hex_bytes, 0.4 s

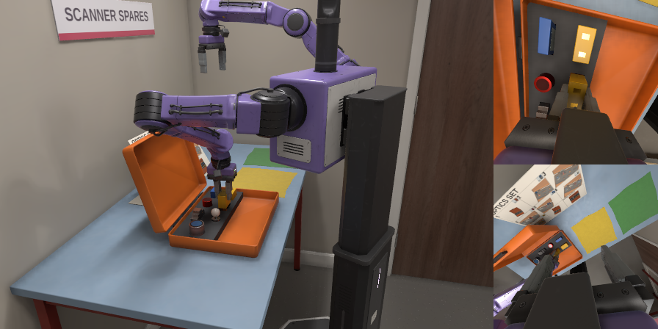R -135 158 1460, 0 100 0, 64 0 77, 94. L -96 574 1181, 2 99 10, 97 0 -25, 29. Base. Camera 1453, -1 36 93, 100 2 0

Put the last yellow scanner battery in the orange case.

8008008008008008000007EA7F987D800800800CAE800800800
